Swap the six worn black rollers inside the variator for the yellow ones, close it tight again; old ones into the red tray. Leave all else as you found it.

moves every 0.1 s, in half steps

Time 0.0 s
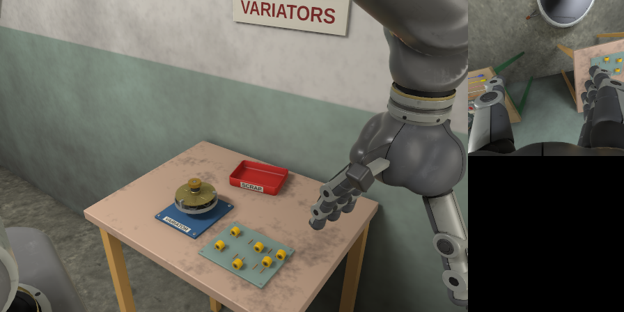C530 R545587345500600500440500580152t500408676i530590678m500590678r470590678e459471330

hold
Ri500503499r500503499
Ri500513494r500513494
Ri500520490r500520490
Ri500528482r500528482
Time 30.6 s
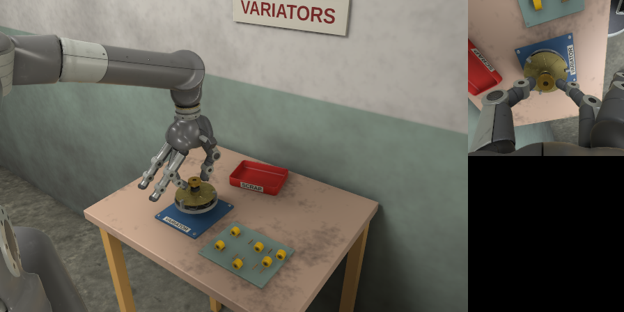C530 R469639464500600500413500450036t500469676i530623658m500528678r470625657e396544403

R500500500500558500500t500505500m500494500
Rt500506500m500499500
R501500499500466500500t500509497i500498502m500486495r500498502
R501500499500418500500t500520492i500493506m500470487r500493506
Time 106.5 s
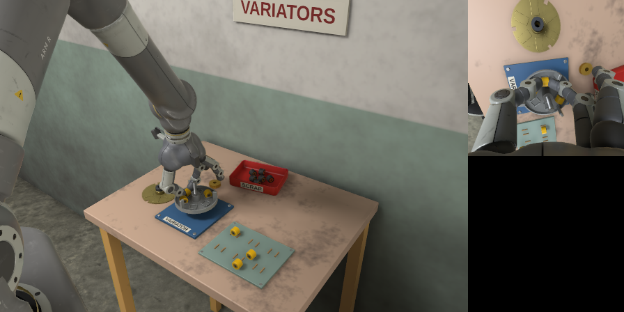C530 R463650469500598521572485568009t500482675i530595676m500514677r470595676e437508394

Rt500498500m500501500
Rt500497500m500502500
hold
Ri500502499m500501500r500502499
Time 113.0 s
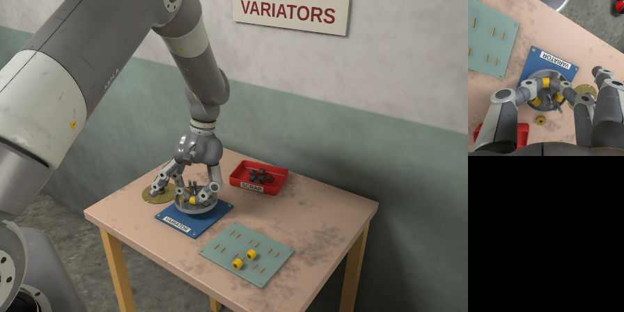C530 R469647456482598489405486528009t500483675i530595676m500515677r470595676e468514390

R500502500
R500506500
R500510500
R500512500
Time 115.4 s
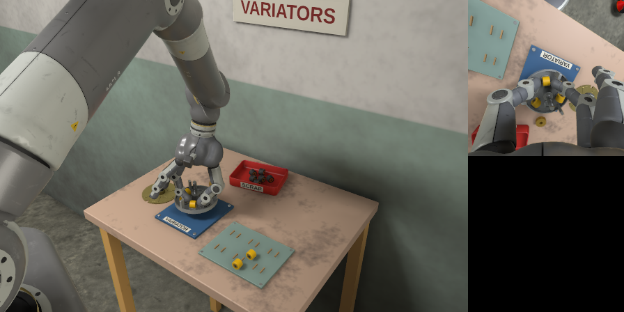C530 R469648456482598489405486528019t500478675i530595676m500520677r470595676e468515391

R499480499t500498501i500515492m500503501r500514493
R499476499i500517491r500520489
R503462494500504500500t500498501i500521487r500520488
R508448489499512499500t500498500i500516489r500516489e486462480
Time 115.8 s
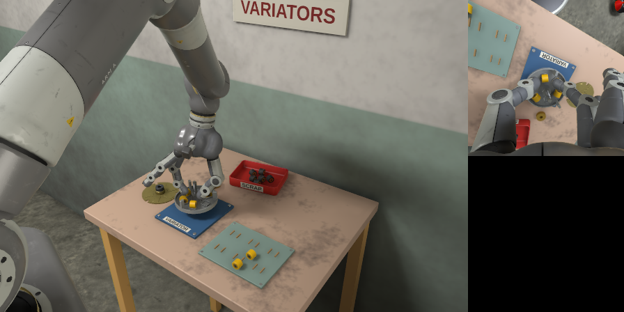C530 R470641455482598490406486531023t500476676i530613666m500523678r470614665e467511388

R522456466497538492500i500513490r500511491
R539480434496570485500i500508493r500508493
R550504414497590483500
R554522410500598483500i500503497r500505496
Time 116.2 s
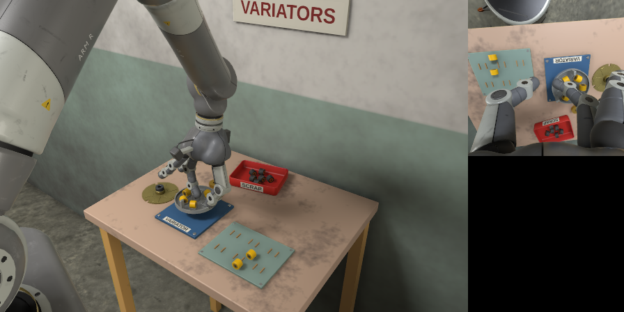C530 R479638441489599496436496577024t500475676i530620661m500523678r470620661e463499380

R552532411501600484500
R551534410503600486500
R552532411507598487500e486480486
R551530413510596490500i500504496e496486487
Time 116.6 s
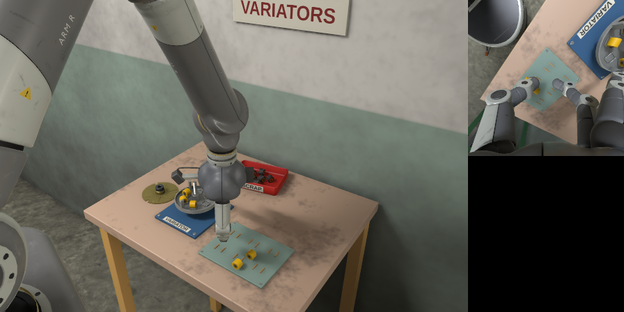C530 R490645421499600505507495600025t500475676i530622660m500523678r470623658e460493376

R544526426508580494500i500504496e505492489
R534520444507560496500e513498490
R519512469506536497500i500503497e508498494
R505504489501512499500e501500499
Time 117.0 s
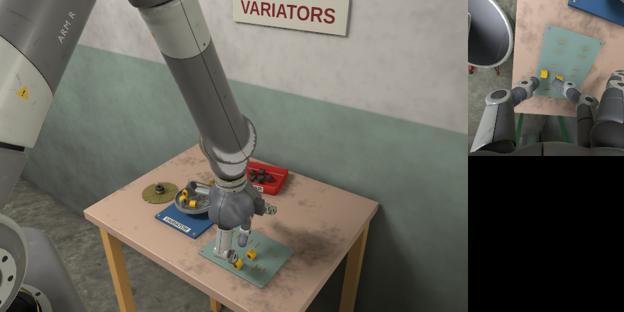C530 R497649411505599510545489589025t500475676i530621660m500523678r470623658e462492373

R500500497
hold
R500500500i500503497
R500510500
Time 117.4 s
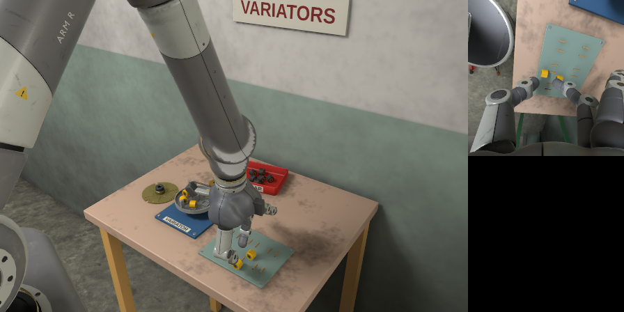C530 R497649411505599509545490589025t500475676i530620661m500523678r470623658e462492373

R499524501500496500500
R499530501i500503497
R500526500500498500500
R500520500i500503497
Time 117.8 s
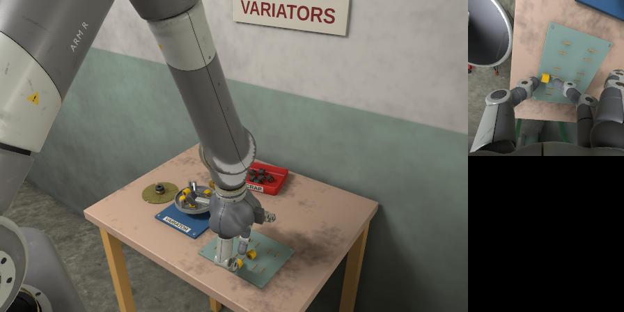C530 R496655411504599509543490590025t500475676i530619662m500523678r470623658e465496376

R500520500i500506495
R500514500t500505500m500495500
R500508500
hold
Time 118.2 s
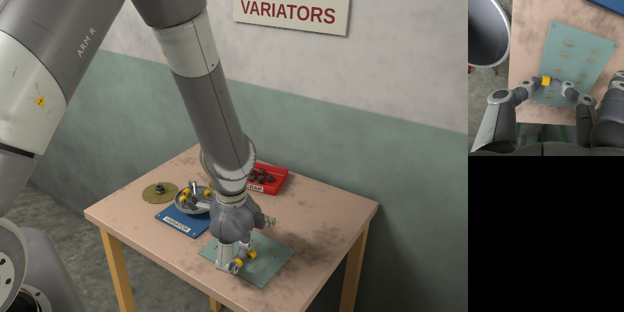C530 R497658411504599509543490590017t500478676i530624658m500519678r470623658e467498377

Rt500505500m500495500
Rt500505500m500495500
Rm500495500
Rt500504498m500493497r500501499
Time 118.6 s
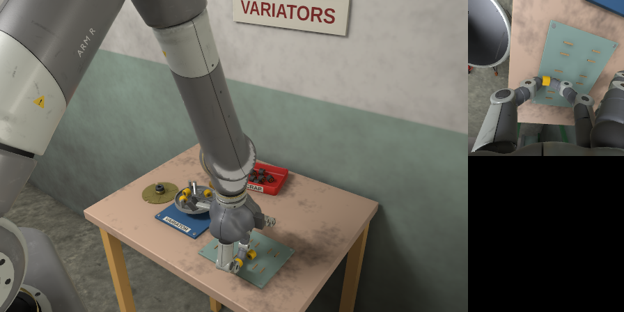C530 R497658411504599509543490590012t500481676i530624658m500516679r470623658e467498377

Rt500511495i500497503m500482491r500498502
Rt500518491i500493506m500471485r500494505
R499486501t500520491i500490508m500471485r500491507
R497462506m500471485r500491507
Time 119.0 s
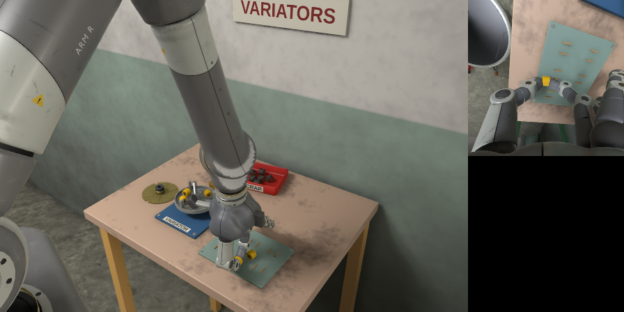C530 R496656411504599509543490590009t500482675i530617664m500514677r470614666e466497377

R485442530500500497500i500492506r500493505
R471434561498502493500i500492505e424470504
R459438588497504492500i500492505r500499501e414482514
R455446601496504490500i500493505e407498527
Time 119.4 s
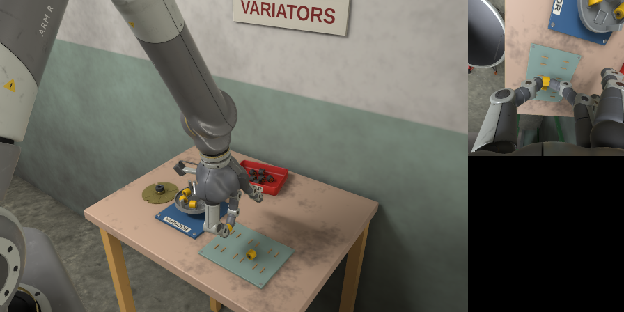C530 R490642426509599508544488589009t500483675i530607670m500515677r470607671e452491377

R454450605497504489500i500492504e406510531
R454452605498504490500e413516530
R451464605498504490500i500499500e423528534
R454484605497504489500i500496502
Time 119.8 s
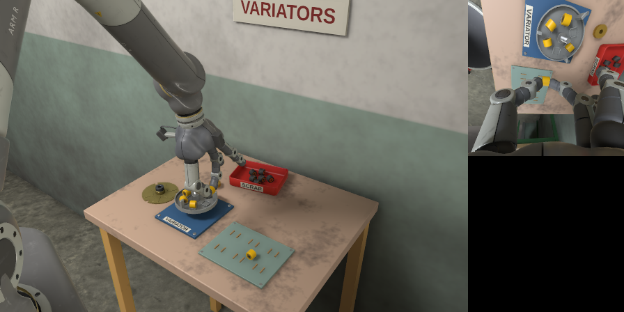C530 R479633449517598506546487588009t500483675i530602673m500515677r470608670e433495384

R463522584498502490500i500495502
R480562547
R493570516
R500552503i500498501
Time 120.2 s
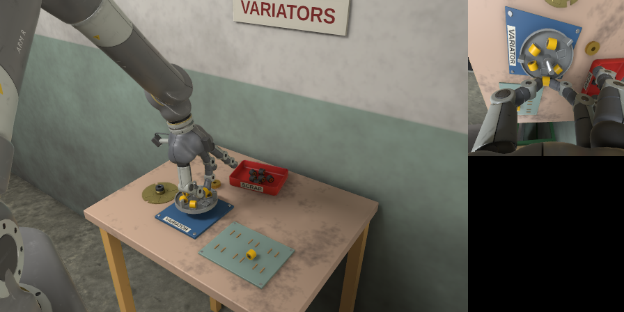C530 R475644459520598504547486587009t500483675i530596676m500515677r470608670e427507393

R500528497
R500510497
hold
hold
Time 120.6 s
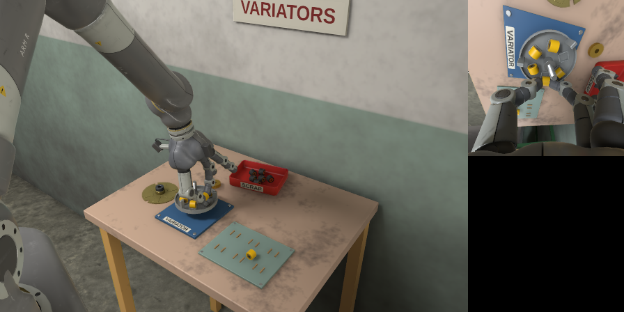C530 R475647459520598505546486587009t500483675i530594676m500515677r470608670e427509395

hold
R500504500
R503510500501500499500
R503512500
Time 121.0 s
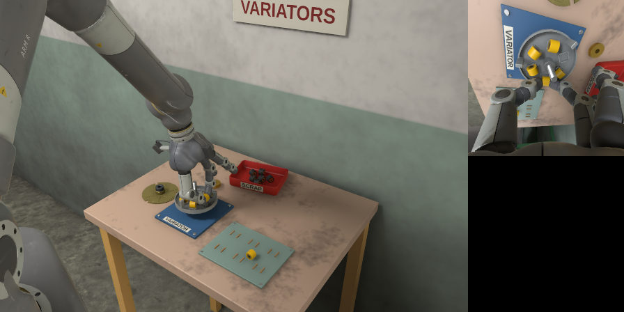C530 R476648459521598506546485587009t500483675i530594676m500515677r470608670e428509395

R500512500
R500510500
R501508499
hold
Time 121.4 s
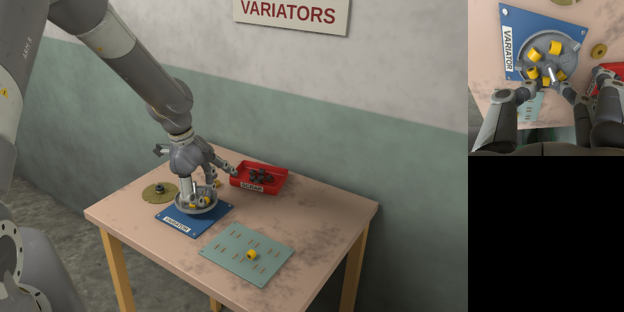C530 R475650459521598506546485587009t500483675i530594676m500515677r470608670e428510396

hold
Rt500510496m500485494
Rt500499500m500499500
Rt500498500m500501500
Rt500497500m500502500
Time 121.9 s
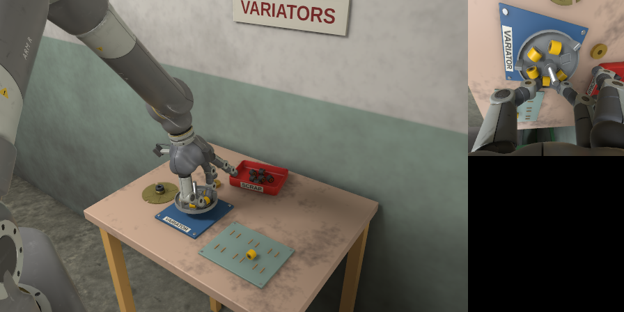C530 R476650459521598506546485587011t500482675i530594676m500516678r470608670e428510396

hold
hold
R500500500
hold
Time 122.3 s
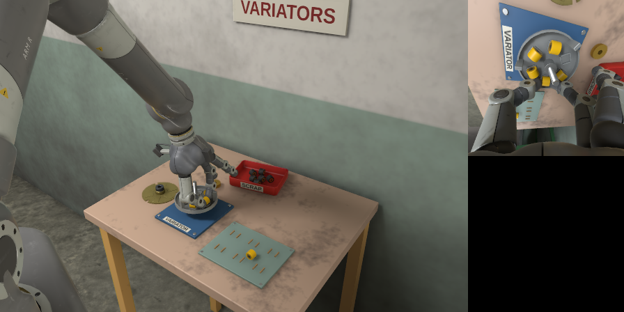C530 R475650459521598506546485587013t500480675i530594676m500517678r470608670e428510396

R500496500t500496501m500503500
R500492500
R501488499
R501484499t500500499m500502500
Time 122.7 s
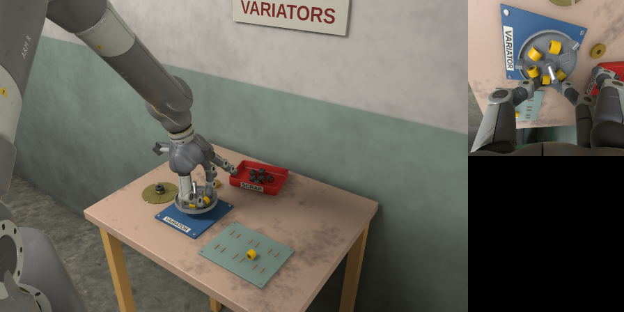C530 R475649459521598506546485587018t500477675i530594676m500519677r470608670e427509395

R501480499t500499500i500513494m500505500r500507495
R500474500t500498500i500519489m500506500r500508494
R506474491499500501500i500523486m500504501r500508494
R521478473500500503500i500518487m500501501r500505496
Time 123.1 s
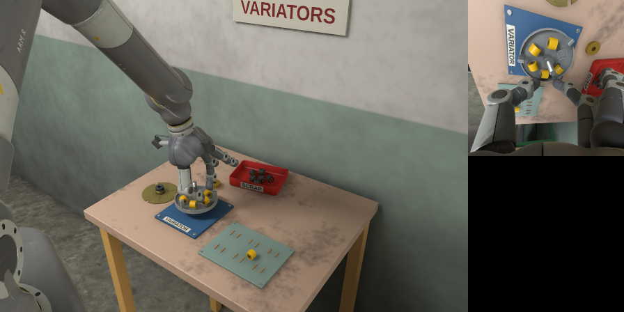C530 R476643458521598506546485587024t500476675i530611667m500524677r470614666e428506393

R540490447500500506500i500512491r500505496
R557504421502500510500i500506495r500505496
R565514407503500511500i500504496r500505496
R569520403503500511500r500505496
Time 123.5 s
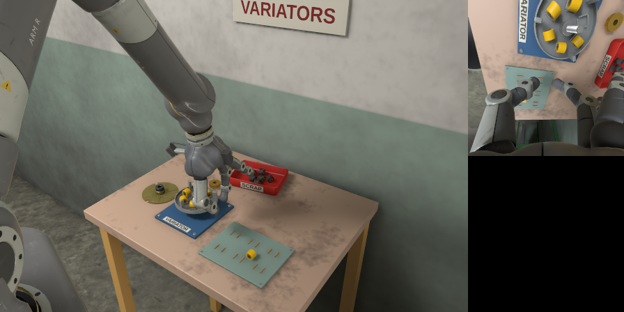C530 R487644442515599507547487587025t500476675i530623659m500524678r470618663e441499387

R568520404503498511500i500502498r500505496
R566520408502498513500r500505495
R558518420502500510500r500504496
R543514438502500507500i500505496r500504496
